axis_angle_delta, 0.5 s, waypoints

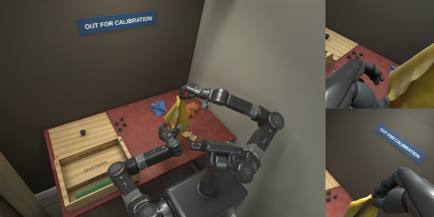R 487 -211 1278, 52 24 -82, 74 34 57, 0, tips 15 38 126, 24 51 126, 6 52 126, -10 43 56, -22 42 51. L 460 -145 1074, 48 -72 -50, -83 -55 0, 34, tips 16 -24 124, 24 -72 125, 6 -72 125, -10 -40 65, -21 -39 59. Base. Camera -194 369 2026, 60 -40 -69, -49 -87 9

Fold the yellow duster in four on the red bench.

right position: 0.0 0.0 0.0; thumb: 0.1 2.0 -0.7; index: -0.2 -0.8 -0.3; middle: -0.1 -0.9 -0.5; ring: 0.0 0.0 0.0; little: 0.0 0.0 0.0
left position: 1.9 -3.3 -2.3; rotation: 0.07 -0.05 1.00 6.1; gripper: 1.9; thumb: 0.0 -0.6 -0.1; index: 0.0 0.4 0.0; middle: 0.0 0.4 0.0; ring: 0.0 0.0 -0.1; little: 0.0 0.0 -0.1
base: 0.0 0.0 0.0
